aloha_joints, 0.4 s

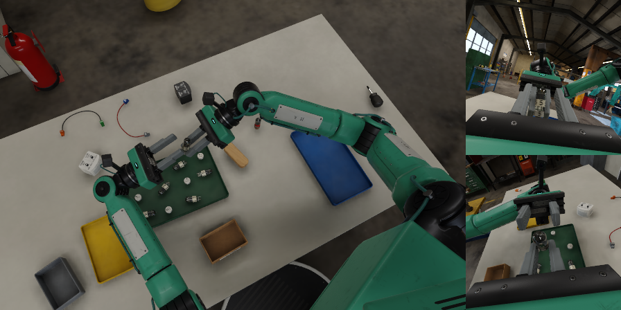R joints 31 38 -32 104 -93 60 -35, 602 -115 212, 24 84 -48, 94 -34 -11, 18. L joints 36 -9 -11 58 111 -93 104, 618 -88 250, -30 -89 36, -92 37 14, 41. Torso joints 738. Camera 276 107 1067, 24 -31 -92, -74 -67 3
[0.623, -0.150, -0.192, 1.014, 1.934, -1.621, 1.824, 0.37, 0.541, 0.656, -0.561, 1.819, -1.617, 1.044, -0.608, 0.17, 0.738]

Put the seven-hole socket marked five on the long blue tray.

[0.633, -0.136, -0.183, 1.003, 1.943, -1.638, 1.824, 0.37, 0.357, 0.821, -0.501, 2.023, -1.864, 0.899, -0.270, 0.00, 0.738]
